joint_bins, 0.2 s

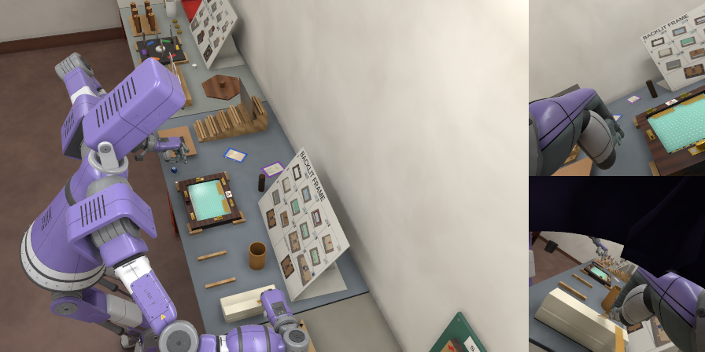R joints 48 58 -18 65 127 -99 -98, 416 -345 110, 0 53 -85, 1 85 53, 0, tips 15 43 124, 17 53 126, 6 44 68, -10 41 60. L joints 81 104 -120 140 -57 -43 135, 319 312 87, 44 -15 -89, -90 -8 -43, 0, tips 21 -44 80, 18 -48 125, 6 -43 74, -10 -41 66. Torso joints 442. Base. Camera 146 -971 1388, 25 63 -73, 95 -32 4

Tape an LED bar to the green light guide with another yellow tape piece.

118 138 128 155 139 145 140 0 128 128 128 128 128 128 128 128 126 128 128 127 128 128 128 128 128 128 128 0 128 128 128 128 128 128 128 128 128 128 128 128 128 128 128 128
